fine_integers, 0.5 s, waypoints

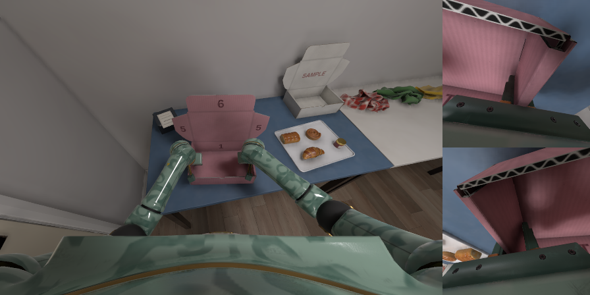R 465 -141 32, 35 -15 -93, 0 99 -15, 26. L 459 138 19, 33 2 -94, -3 100 1, 9. Base. Head 0 55. Camera 108 -1 654, 57 0 -82, 0 -100 0
46483,-14085,3212,-343,27777,-2167,2628,45888,13794,1906,-394,28068,150,912,0,0,0,2,9604

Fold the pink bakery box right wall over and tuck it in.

46387,-14425,2632,-54,27961,-269,25,45895,13468,1179,-397,27958,-18,47,0,17,14,-15,9607
